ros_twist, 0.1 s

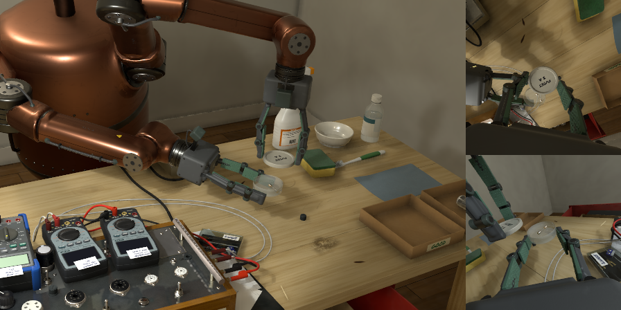R 413 618 888, 6 98 -21, 100 -7 0, 63. L 342 641 947, 1 0 -100, 0 100 0, 73. Camera 1719 836 1659, -86 -19 -47, -25 97 7

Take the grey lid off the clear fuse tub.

right_twist: {linear: {x: 0.003, y: -0.001, z: 0.002}, angular: {x: 0.00, y: 0.00, z: 0.00}}
right_gripper: {position: 0.054}
left_twist: {linear: {x: -0.067, y: 0.007, z: -0.157}, angular: {x: 0.00, y: 0.00, z: 0.00}}
left_gripper: {position: 0.064}
